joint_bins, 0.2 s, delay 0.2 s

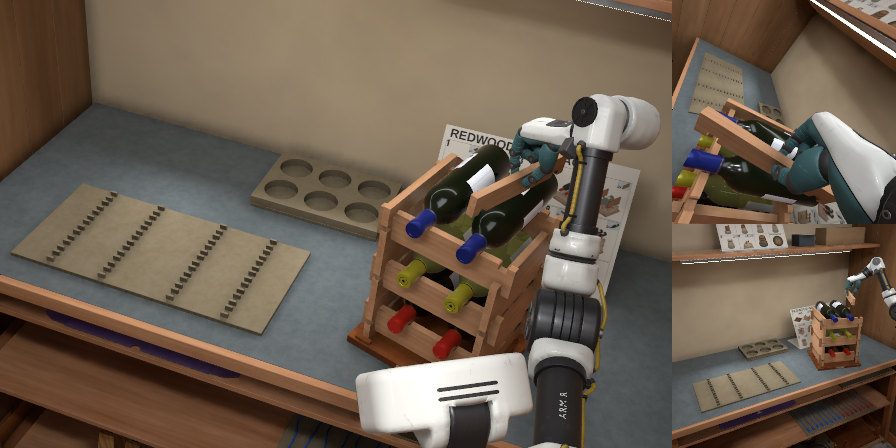R joints 89 33 60 41 -107 -26, 601 -457 451, 19 8 -98, 92 34 20, 3, tips 15 33 124, 16 58 125, 7 44 66, -10 41 58, -21 39 55. Torso joints 326. Base. Camera -416 338 1262, 72 -33 -61, -35 -93 10

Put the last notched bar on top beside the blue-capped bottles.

128 133 117 132 128 113 0 128 128 128 128 128 128 128 128 128 128 128 128 128 128 128 128 128 128 128
